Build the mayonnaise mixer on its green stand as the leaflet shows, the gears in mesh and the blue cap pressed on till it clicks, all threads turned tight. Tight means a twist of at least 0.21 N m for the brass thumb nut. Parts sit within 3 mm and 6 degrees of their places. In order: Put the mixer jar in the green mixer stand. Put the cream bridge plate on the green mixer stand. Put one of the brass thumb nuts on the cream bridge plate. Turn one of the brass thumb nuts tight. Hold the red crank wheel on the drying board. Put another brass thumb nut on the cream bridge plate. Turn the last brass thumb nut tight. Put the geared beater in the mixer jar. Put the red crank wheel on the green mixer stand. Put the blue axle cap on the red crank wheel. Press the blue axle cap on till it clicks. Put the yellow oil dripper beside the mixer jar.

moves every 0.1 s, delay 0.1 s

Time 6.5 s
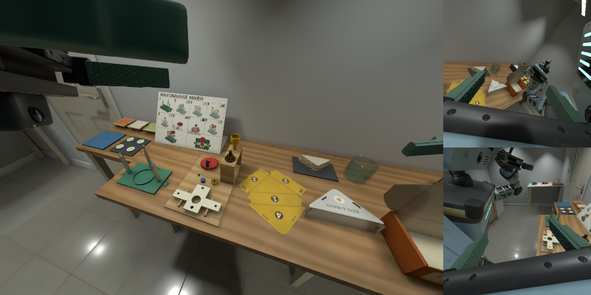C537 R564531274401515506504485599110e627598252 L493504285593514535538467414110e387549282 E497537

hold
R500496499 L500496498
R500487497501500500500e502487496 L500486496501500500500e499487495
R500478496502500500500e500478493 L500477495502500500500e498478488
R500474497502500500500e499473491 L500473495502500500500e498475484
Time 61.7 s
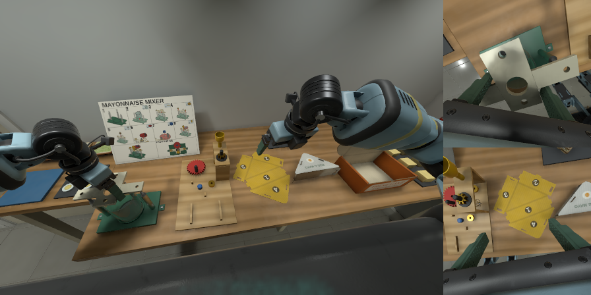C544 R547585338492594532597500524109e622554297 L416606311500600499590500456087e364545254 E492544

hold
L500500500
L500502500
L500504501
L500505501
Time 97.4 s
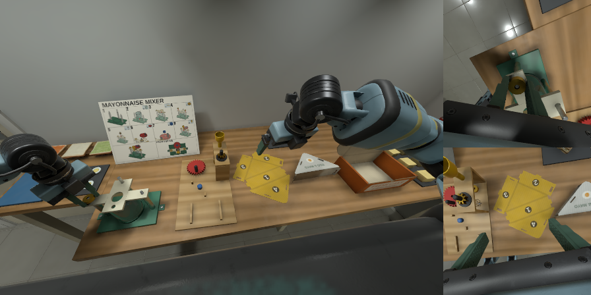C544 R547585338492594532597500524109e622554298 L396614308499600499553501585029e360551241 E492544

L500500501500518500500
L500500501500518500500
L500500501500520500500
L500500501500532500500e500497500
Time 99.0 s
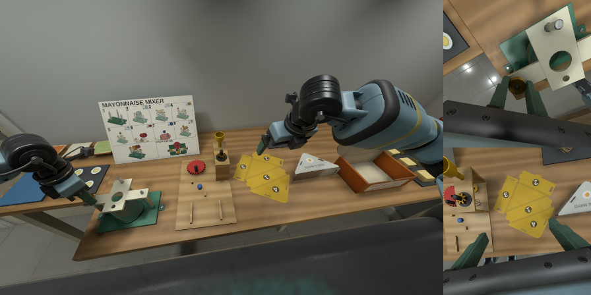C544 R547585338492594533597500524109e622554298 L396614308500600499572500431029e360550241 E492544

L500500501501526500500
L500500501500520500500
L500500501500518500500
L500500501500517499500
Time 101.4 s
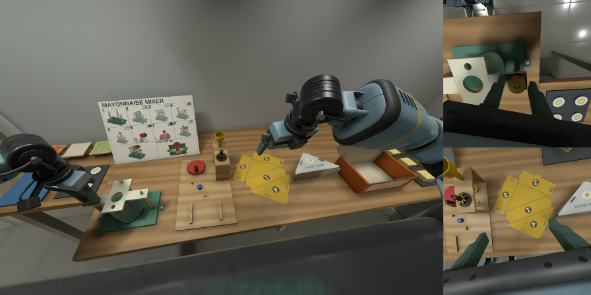C544 R547585338492594532597500524109e622554297 L396614308500600499401500514041e360549241 E492544

L500500499500479500500
L500500500500457500500
L500500500500447500500e500497500
L500500500500445501500
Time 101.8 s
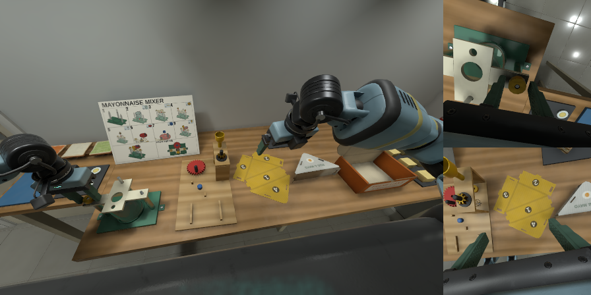C544 R547585338492594532597500524109e622554297 L396614308500600500411500454041e360549241 E492544

L500500500500444501500
L500501500500444500500
L500500500500444500500
L500499500500444500500
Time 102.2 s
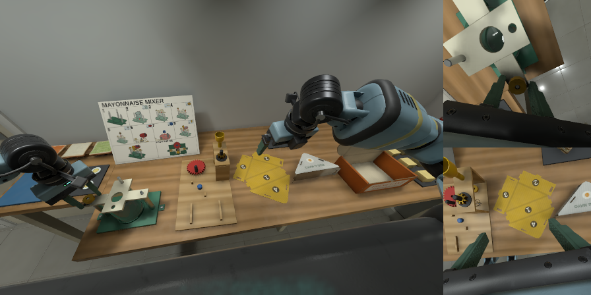C544 R547585338492594532597500524109e622554297 L396614308500600499465499406041e360550241 E492544

L500500500500444500500e500498500
L500500500500447501500
L500500500500466501500
L500500500500487500500
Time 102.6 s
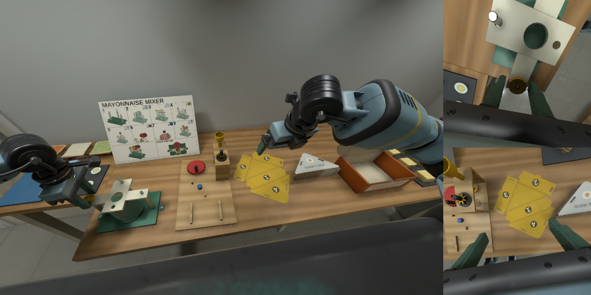C544 R547585338492594532597500524109e622554297 L396614308499600499535500406041e360550241 E492544

L500500500
L500500500500500500484
hold
hold
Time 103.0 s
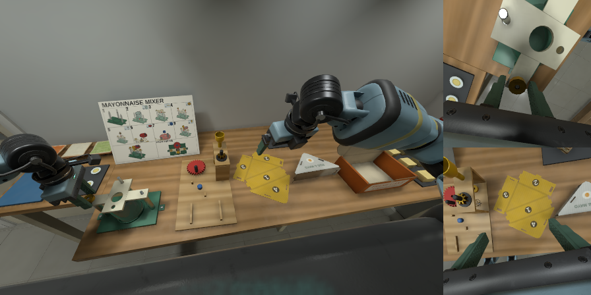C544 R547585338492594532597500524109e622554297 L396614308500600499537499407030e360550241 E492544

hold
L500500501500503500500
L500500501500521500494
L500500501500543499500
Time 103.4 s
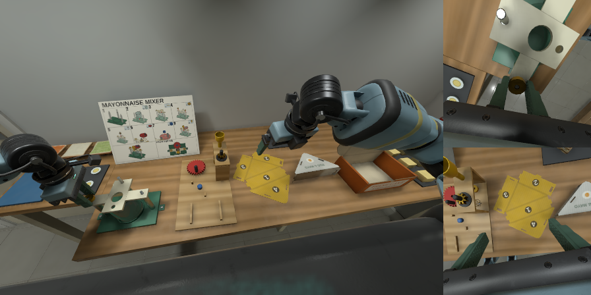C544 R547585338492594532597500524109e622554298 L396614308499600499525499403030e360550241 E492544

L499500500500553499500
L499500501500555500500
L500500501500556500500e500497500
L501500500500554499500
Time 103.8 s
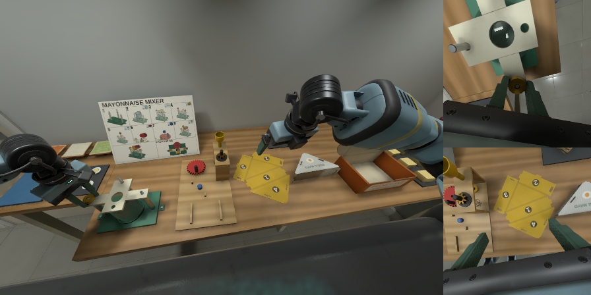C544 R547585338492594532597500524109e622554298 L396614308499600500447499415030e360550241 E492544

L500500500500542499500
L500501500500527500500
L500500500500520500500
R500500500 L500500500500496500500
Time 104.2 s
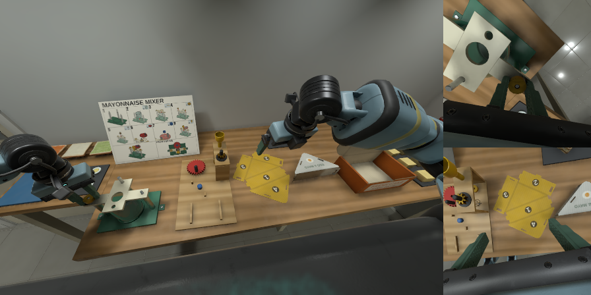C544 R547585338492594532597500524109e622554298 L396614309500600500414500449030e360550241 E492544

hold
hold
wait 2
L500500500500500500490
hold
